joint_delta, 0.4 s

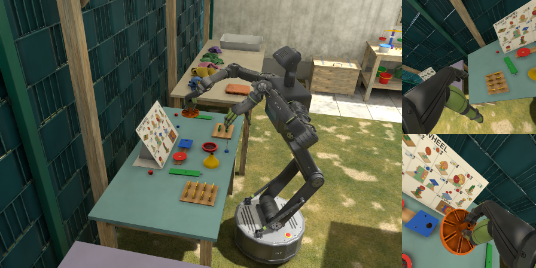R joints 90 54 -91 99 -125 75 -110, 569 -289 240, 0 0 -100, 94 -33 0, 12, tips 16 31 124, 23 59 126, 5 57 125, -10 43 56, -22 42 51. L joints 120 76 -75 115 92 -98 39, 392 339 471, 0 0 -100, -100 0 0, 96, tips 15 12 123, 21 -106 124, 4 -106 125, -13 -107 122, -28 -104 102. Torso joints 463. Base. Camera 760 1747 1282, -11 -85 -52, -99 12 2

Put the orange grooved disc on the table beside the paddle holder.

R501500500500500501500488t502526491i497481492m500491495l501500500 L500501500500500500500500 B512603501
